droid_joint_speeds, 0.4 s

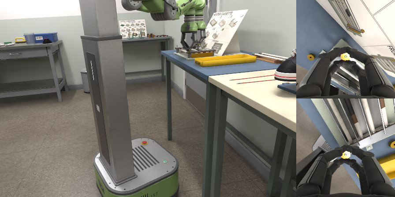R joints -28 -34 85 53 132 131 -154, 405 -29 890, 0 0 -100, 69 -73 0, 0, tips 19 -2 145, 18 5 146, -18 1 144, -18 -6 146. L joints -7 27 38 33 42 -122 161, 631 133 888, 0 0 -100, 38 -93 0, 0, tips 19 5 146, 18 -2 145, -18 -5 145, -18 2 145. Torso joints 732. Base. Camera -435 -1000 1055, 46 82 -35, 86 -51 -6

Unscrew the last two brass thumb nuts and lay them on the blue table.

[0.00, 0.11, -0.24, 0.24, -0.14, 0.20, 1.17, 0.86, -0.001, -0.061, 0.018, 0.000, 0.077, 0.027, 0.000, 0.084, 0.029, 0.000, -0.079, 0.029, 0.00, -0.03, 0.11, -0.09, 0.00, 0.03, -1.33, 0.86, 0.000, 0.062, 0.018, 0.000, -0.080, 0.027, 0.000, -0.075, 0.025, 0.000, 0.080, 0.027, -0.002, 0.000, 0.000, 0.000]
